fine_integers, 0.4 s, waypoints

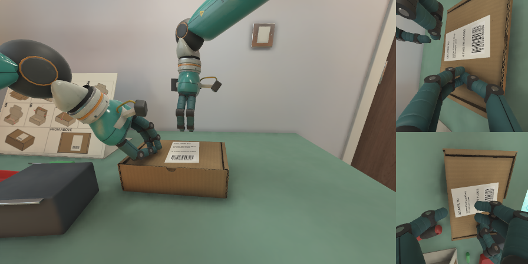R 561 -201 112, -12 10 -99, -85 50 15, 45, tips 0 -33 133, 12 29 131, -12 29 131. L 550 -102 85, 29 -64 -71, -69 37 -62, 0, tips 0 5 144, 12 -3 146, -12 -3 147. Base. Head -27 18. Camera 186 -42 239, 85 -43 -31, -45 -89 0
56083,-20069,11185,15275,-26709,-2229,4473,0,-3327,13266,1152,2852,13091,-1151,2858,13083,54951,-10153,8505,12836,-25755,11824,0,0,520,14420,1152,-267,14647,-1151,-264,14661,0,0,0,-4674,3168

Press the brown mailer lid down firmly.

56288,-19877,10611,15439,-26633,-2094,4381,0,-3116,12937,1151,2852,13025,-1152,2809,12982,54958,-10152,7633,12887,-25734,11619,0,0,547,14373,1152,26,14528,-1151,120,14556,0,-5,0,-4672,3169
